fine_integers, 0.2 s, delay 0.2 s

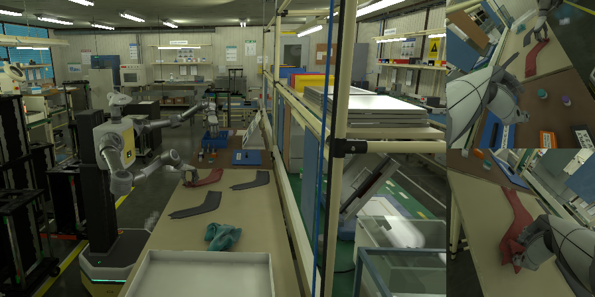R 543 -192 818, 8 5 -100, 82 57 10, 18, tips 15 30 134, 25 65 136, 6 65 135, -11 64 131. L 635 329 989, 1 -1 -100, -35 94 -1, 44, tips 14 -21 134, 25 -81 135, 6 -81 135, -11 -82 131. Base. Camera 848 -2064 1560, -5 96 -27, 100 5 -1
54260,-19173,81850,14304,27430,1316,1812,1525,3037,13399,2494,6463,13553,600,6474,13507,-1103,6361,13137,63471,32943,98903,-5599,30853,-127,4417,1365,-2058,13401,2525,-8119,13529,618,-8072,13526,-1109,-8160,13149,0,0,0

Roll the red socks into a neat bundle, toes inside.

54729,-18919,81476,14156,27168,2097,550,1662,3654,13486,2496,5561,13559,698,5811,13597,-1102,5558,13143,63258,33916,99103,-5915,30856,-39,4458,1329,-2049,13403,2528,-8112,13531,606,-8089,13502,-1105,-8188,13179,-4,3,2
